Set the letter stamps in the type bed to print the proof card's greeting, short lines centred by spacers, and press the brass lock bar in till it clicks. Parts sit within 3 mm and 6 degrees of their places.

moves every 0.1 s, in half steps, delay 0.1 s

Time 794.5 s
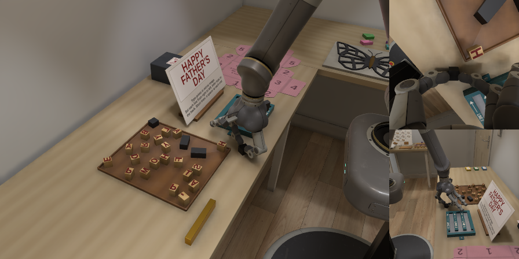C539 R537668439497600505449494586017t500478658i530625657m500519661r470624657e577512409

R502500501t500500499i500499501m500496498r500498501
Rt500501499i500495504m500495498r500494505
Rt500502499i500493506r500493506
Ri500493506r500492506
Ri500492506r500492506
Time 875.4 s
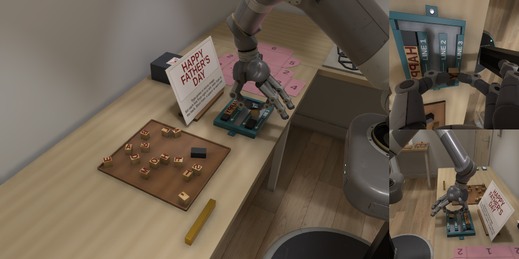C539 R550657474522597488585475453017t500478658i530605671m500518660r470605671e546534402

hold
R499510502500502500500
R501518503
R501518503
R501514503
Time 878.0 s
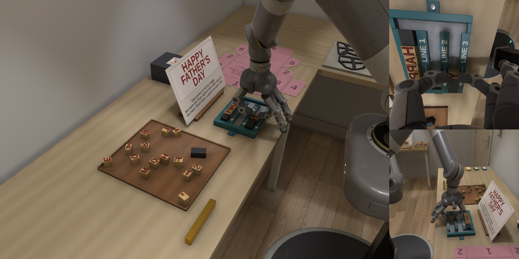C539 R551664473505600498587495451019t500477658i530605671m500519660r470605671e551529402

R501458498500494500500i500513492r500512492
R500448494500486500500i500513491r500515490
R499454485500466500500i500510492m500501500r500512491
R498466479500444500500i500505495r500508494
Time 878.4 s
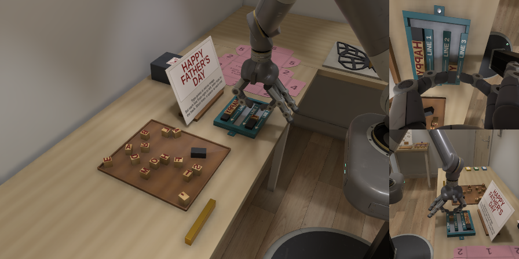C539 R550653472505600499593495463023t500476658i530618663m500522660r470620661e559522397

R496482473500426500500i500507494
R493496468498414499500r500502498
R491500470498412499500
R488500471500412500500r500501499
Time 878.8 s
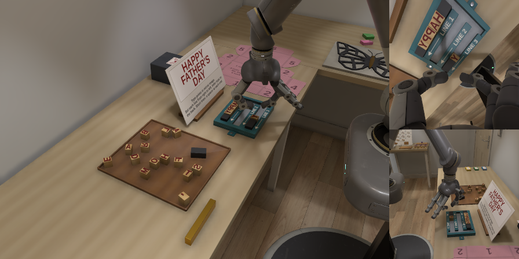C539 R549651466505600501597495525023t500475658i530623659m500522660r470622659e570514397

R486500472500412500500r500503498
R483500474500412500500r500505496
R482500477499412502500i500501499r500502498
R479498479497412501500
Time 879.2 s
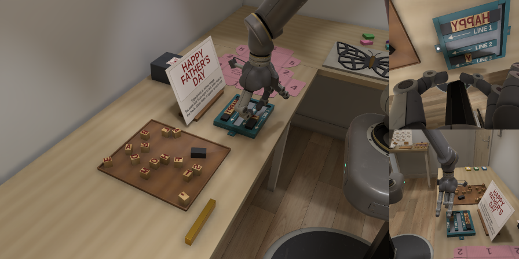C539 R546651460503600504565495576023t500475658i530624658m500522660r470625657e577511398

R477500480498412499500
R472500483500412500500r500502498
R471500485500412500500i500502498
R469498486499412502500
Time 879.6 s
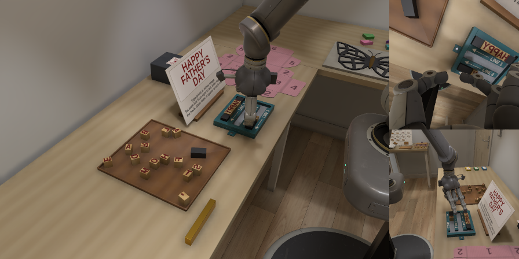C539 R539651456500600505494495600023t500475658i530623658m500522660r470622659e582509402

R466500487497412501500
R465500491498412499500
R461500492500410500500
R458500493500410500500
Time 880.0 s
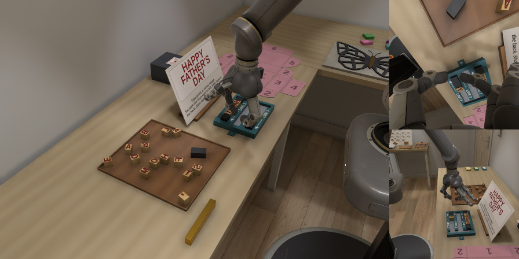C539 R532651454498600503438496579023t500475658i530623659m500522660r470622659e582509405

R458500495500412500500
R453500498497412501500
R450500499498412499500
R449500501500412500500
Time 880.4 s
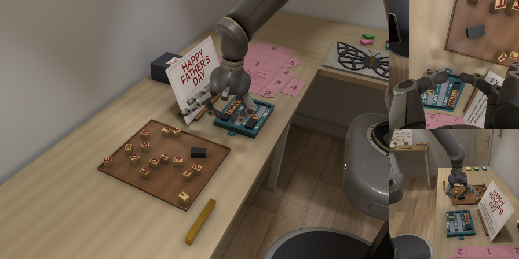C539 R522651453497600500402497521023t500475658i530623659m500522660r470622659e579511409

R445500501499414502500
R444500505499420502500
R441500508500436500500
R437500507500456500500
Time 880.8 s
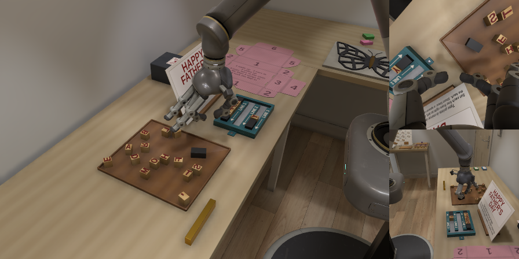C539 R510651453497600498409497459023t500475658i530623659m500522660r470622659e574514415

R434500509499478502500
R434502510499494502500
R433504512
R435504513502500501500
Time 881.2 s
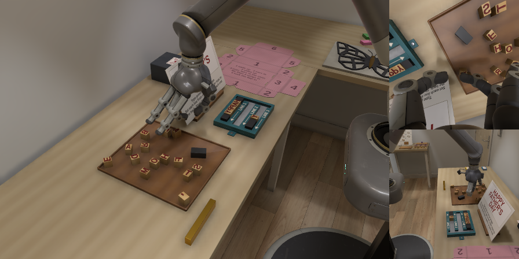C539 R495651455498600497416497445023t500475658i530623659m500522660r470622659e566520419

R448504511e464526501
R464504507e475520498
R480502504
hold
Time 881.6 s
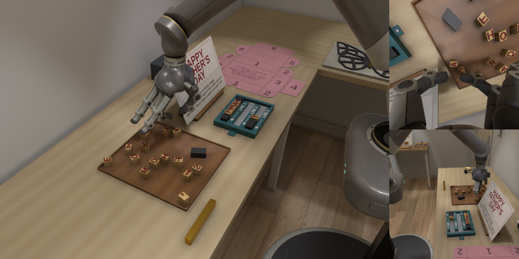C539 R485652457498600498416497445023t500475658i530623659m500522660r470622659e558526420

hold
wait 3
R500500500
hold
hold
